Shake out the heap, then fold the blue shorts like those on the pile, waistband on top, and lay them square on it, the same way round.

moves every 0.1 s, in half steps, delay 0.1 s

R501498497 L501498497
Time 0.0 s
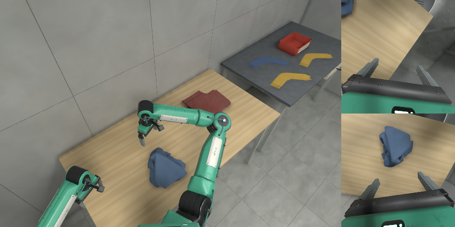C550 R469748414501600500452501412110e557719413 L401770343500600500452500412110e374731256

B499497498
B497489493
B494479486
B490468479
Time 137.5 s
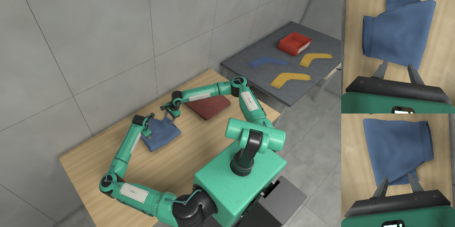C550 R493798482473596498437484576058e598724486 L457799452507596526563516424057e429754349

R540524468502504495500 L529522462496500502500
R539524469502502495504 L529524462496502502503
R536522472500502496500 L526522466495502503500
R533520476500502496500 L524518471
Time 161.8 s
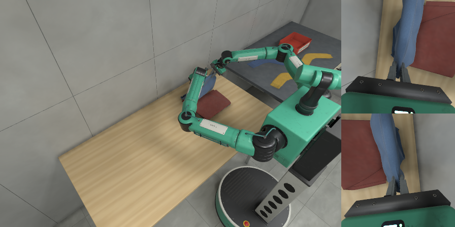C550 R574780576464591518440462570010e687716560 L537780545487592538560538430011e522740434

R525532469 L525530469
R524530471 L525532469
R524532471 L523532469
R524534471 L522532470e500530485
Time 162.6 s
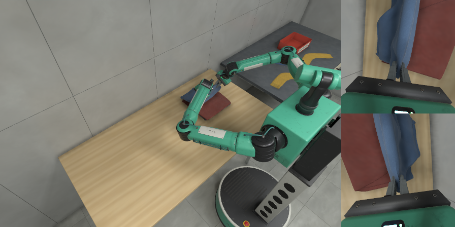C550 R584795564464591518440462570010e695722561 L547795533487591538560538430011e519750426

R522528472 L522526472
R522526472 L522524472
R522524472 L522524472
R521520473e504504500 L521522473
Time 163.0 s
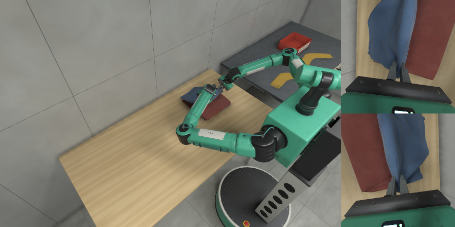C550 R589801558464591518440462570010e698725561 L551801527487592538560538430011e519754422

R521518473 L521518473
R521516475 L522516472
R523516474 L522514472499500498500
R521514475 L521512473
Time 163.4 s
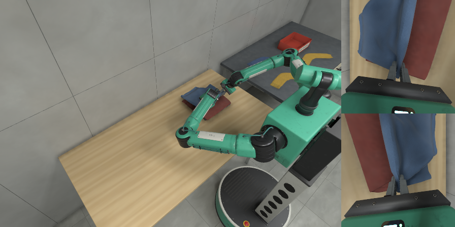C550 R593806553464591518440462570010e700726561 L556806522487591538560538430011e519757419

R521512475 L519512474
R521512475 L519512474
R518510476 L518510476
R516508477 L517508479
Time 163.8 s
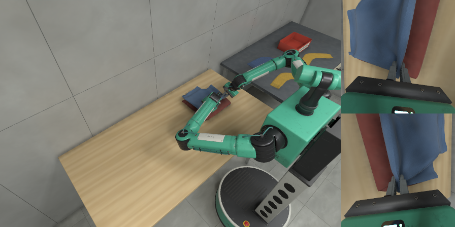C550 R598809548464591518440462570010e703728561 L560809517488592538560537429011e518759417

R517506479 L517506479
R516506482 L515506480
R510502489 L509502487
R504500494
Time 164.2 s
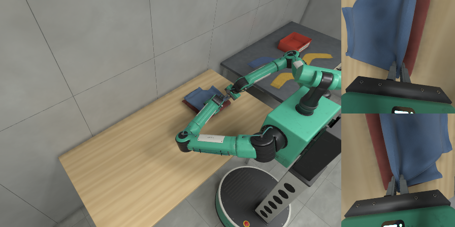C550 R601811544463591518440462570010e705730561 L563811513488592538560537430011e518761415

hold
hold
hold
hold
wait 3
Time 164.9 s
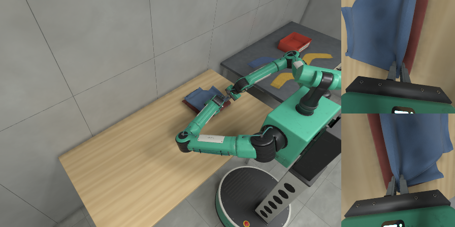C550 R601811543464591518440462570010e705730561 L564811512488592538560537430011e518761415

R503498497499500498507 L502498495502500499506
R506498493499500498510 L505500491502500499510
R505498491500500500503 L505500491500500500503
R506498493 L506498493
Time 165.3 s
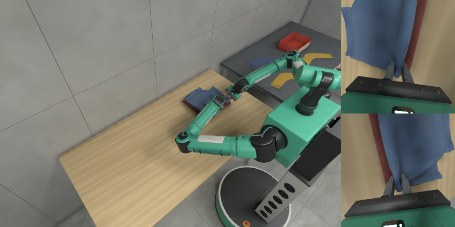C550 R602811543464592518439463570020e705730561 L564811512488591539560538430021e518761414

R506498493500500500507 L507496492
R506498493500500500514 L507498492500500500513
R505498491 L506498493
R505498491501500497507 L505498491500500500513
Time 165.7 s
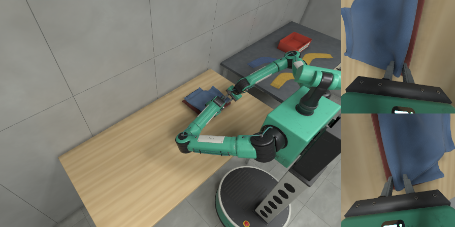C550 R603811542464592518440463570029e706730561 L565811511488592538560538430028e518762414

R506498493 L505496491
R505496491500500500500 L507498490
R511496486 L511498486
R516496482497500499500e504494500 L516496482499500498500
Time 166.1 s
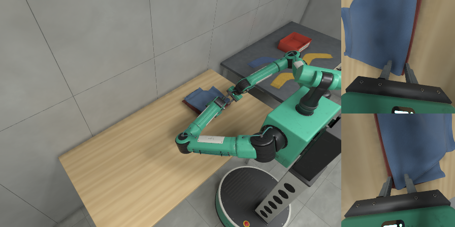C550 R604811540465592518439463570036e706730561 L566811509488592538560537430036e518762413

R519498478 L517496479
R518496476499500498503 L516498477499500498503
R518498476 L518498476
R517496479499500498500 L519496478497500499500
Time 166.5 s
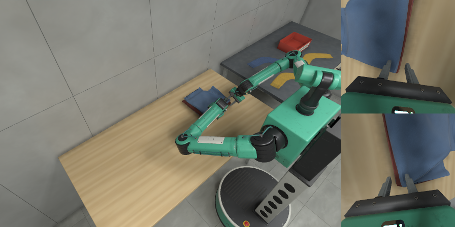C550 R608811536466592517439464571039e708729561 L570811505489592538561536429039e518762412

R519498478497500499500 L519496478
R517496479497500499504 L517496479497500499503
R514486483 L514488483
R510476484498500496503 L509476487498500496504
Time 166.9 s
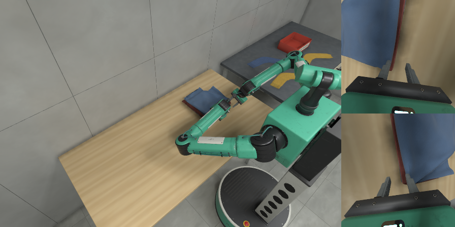C550 R611810532466593515439466571043e710730561 L574810500490593536561535429042e518763411

R511468486 L509466487
R510462484497500497505e503474501 L510462484497500499504
R509456487 L509456487497500499500
R507452490497500499508 L508452490497500497509
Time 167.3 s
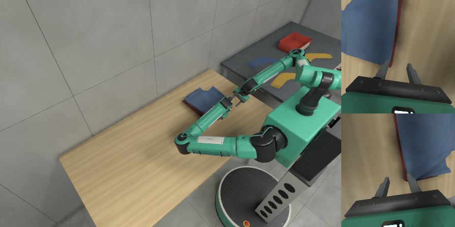C550 R614803529468594514438469572051e711726561 L576803498491593535562533428050e517761412

R506446493 L503448492
R504444498499500498509 L499444494500500500508e492466506
R505442502 L495442494500502500500
R506440504500502500509 L490440493500502500509
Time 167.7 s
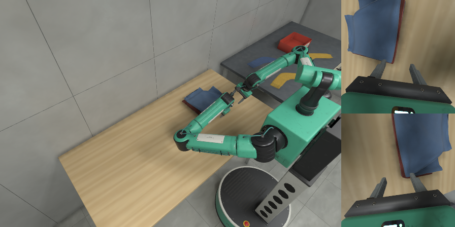C550 R614791528469594513438470572068e713720560 L576791496492594534562531428067e516755414

R510440507 L489440490
R511438510500500500509 L486438489500500500509
R512438512 L483440488
R513438514500500500508e523470492 L481440487500500500508
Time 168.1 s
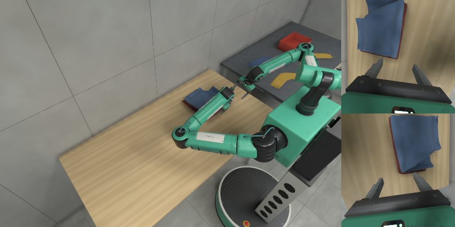C550 R617779530469594513438470573086e718714559 L573778495492594534561531427085e513748413

R514440516500502500500 L478442486
R514444516500502500507 L475444485500500500507
R515446517 L474446486
R513450518500500500506 L475452485500502500506
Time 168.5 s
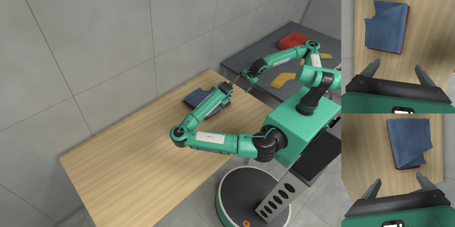C550 R620766534469594513439470573101e724709557 L568766492493594534561531427100e511741410

R513454518 L476456487
R512460516502500499503 L477460489500500500504
R509466516 L481466491
R509472514 L483474492
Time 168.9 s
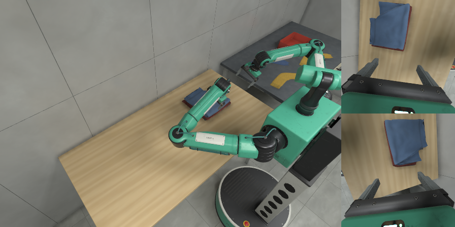C550 R622757538469594513439470573110e728706556 L563757490493594534561531427110e509736406

R505484506 L490484493
hold
L501498497
hold
R501498497
hold
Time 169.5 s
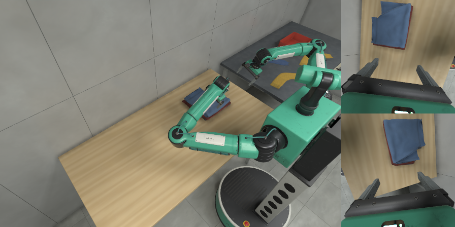C550 R623754540469594514439470573110e730706555 L561754489493594534561531427110e508734404

hold
R500496496
hold
hold
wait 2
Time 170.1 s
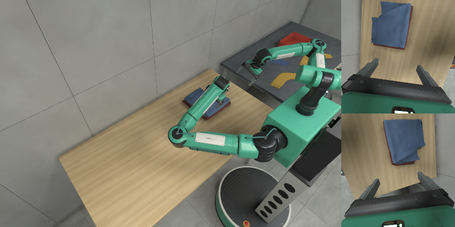C550 R623754540469594514439470573110e730705555 L561754489493594534561531427110e508734404

hold
hold
hold
hold
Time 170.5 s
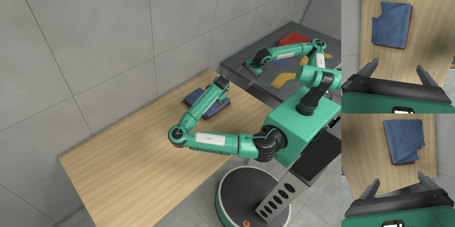C550 R623754540469594514439470573110e730705555 L561754489493594534561531427110e508734404

hold
hold
hold
hold
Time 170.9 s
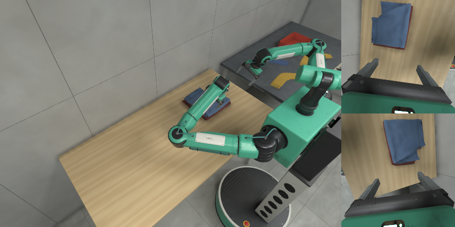C550 R623754540469594514439470573110e730705555 L561754489493594534561531427110e508734404

done
